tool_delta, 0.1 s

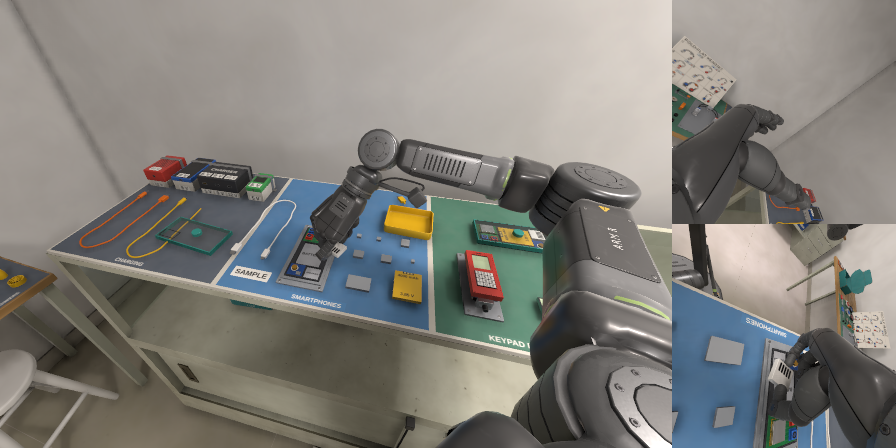R -4 408 424, -14 96 24, -64 10 -76, 15, tips 17 25 107, 18 67 108, 7 44 64, -10 42 57, -22 41 52. L -565 93 59, 9 1 100, 100 4 -9, 96, tips 15 12 123, 21 -106 124, 4 -106 125, -13 -107 122, -28 -104 102. Base. Head -32 39. Camera 469, 0 63 78, 100 0 0

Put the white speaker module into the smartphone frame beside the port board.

R488526506489501481485t500502499i501495498m500500500r500500500l500500500 L500500500500500500500 B500500500 E500500
